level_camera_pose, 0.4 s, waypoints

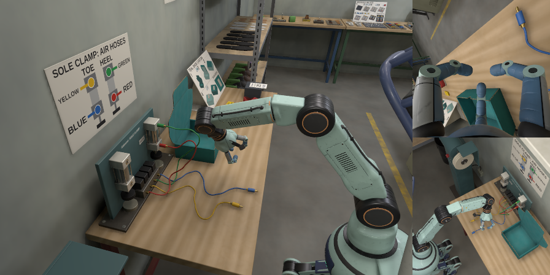R 130 667 896, 51 79 34, -80 58 -13, 34, tips 0 -25 133, 22 13 133, -22 13 133. Base. Camera 810, 0 55 83, 100 -1 0
R532667474551579534420558487034t500500500i500500500m500500500 B500500500

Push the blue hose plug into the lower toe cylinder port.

R540684459560580494422560517034m501500500
